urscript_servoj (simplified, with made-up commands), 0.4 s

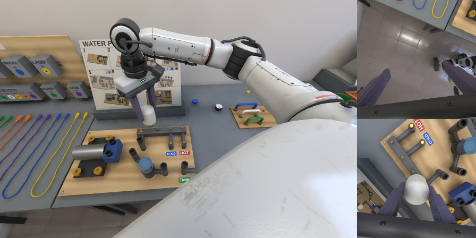R joints 85 30 -76 92 -93 102 -135, 485 -135 152, -1 0 -100, -27 96 0, 53. L joints 143 85 -115 112 -74 114 -150, 330 430 270, 0 0 -100, 0 -100 0, 128. Torso joints 393. Base. Head -34 49. Camera 135 -44 509, 54 -37 -76, -56 -83 0
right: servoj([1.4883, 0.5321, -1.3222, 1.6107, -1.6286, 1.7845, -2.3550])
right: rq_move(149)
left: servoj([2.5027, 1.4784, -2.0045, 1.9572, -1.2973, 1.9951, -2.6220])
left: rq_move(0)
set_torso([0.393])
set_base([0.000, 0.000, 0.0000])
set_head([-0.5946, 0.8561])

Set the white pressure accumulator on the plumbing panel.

right: servoj([1.4951, 0.3940, -1.3501, 1.4875, -1.6594, 1.7552, -2.5834])
right: rq_move(160)
left: servoj([2.5027, 1.4790, -2.0043, 1.9571, -1.2963, 1.9948, -2.6219])
set_base([0.000, 0.000, -0.0002])
